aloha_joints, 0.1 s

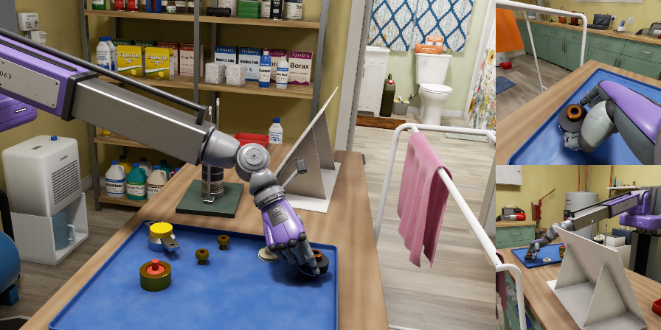R joints 0 74 264 -44 -44 111, 909 -79 37, 52 13 -85, 24 -97 0, 28, tips 15 12 122, 15 78 123, 7 33 70, -8 28 65, -17 31 57. Torso joints 705. Base. Camera 908 -838 503, -17 92 -34, 98 19 5
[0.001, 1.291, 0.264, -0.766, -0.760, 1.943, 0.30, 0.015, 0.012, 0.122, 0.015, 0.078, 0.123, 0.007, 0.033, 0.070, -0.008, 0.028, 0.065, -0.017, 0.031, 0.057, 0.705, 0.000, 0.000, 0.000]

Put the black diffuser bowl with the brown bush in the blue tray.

[0.001, 1.283, 0.265, -0.772, -0.754, 1.951, 0.14, 0.015, 0.025, 0.120, 0.016, 0.063, 0.121, 0.007, 0.033, 0.070, -0.008, 0.028, 0.063, -0.016, 0.031, 0.058, 0.705, 0.000, 0.000, 0.000]
